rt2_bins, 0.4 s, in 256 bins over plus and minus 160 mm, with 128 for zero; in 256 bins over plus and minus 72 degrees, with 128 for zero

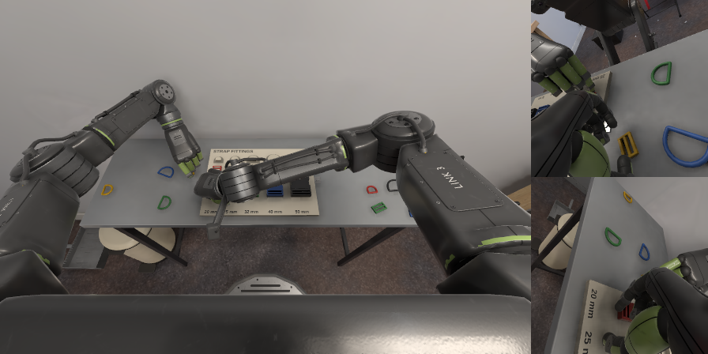R 362 136 27, 18 -8 -98, 37 93 0, 18, tips 15 23 124, 16 68 125, 6 44 74, -10 40 66, -22 39 59. L 473 243 18, -3 -1 -100, 88 48 -3, 23, tips 17 -20 106, 17 -73 107, 6 -43 75, -10 -40 66, -21 -39 60. Base. Head 0 57. Camera 93 2 569, 54 0 -84, 0 -100 0

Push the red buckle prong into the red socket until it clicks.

0 137 128 128 128 128 128 203 128 128 128 128 129 129 128 128 128 128 128 128 128 128 128 127 128 128 128 128 128 193 128 128 128 128 128 128 128 128 128 128 128 128 128 128 128 128 128 128 128 128
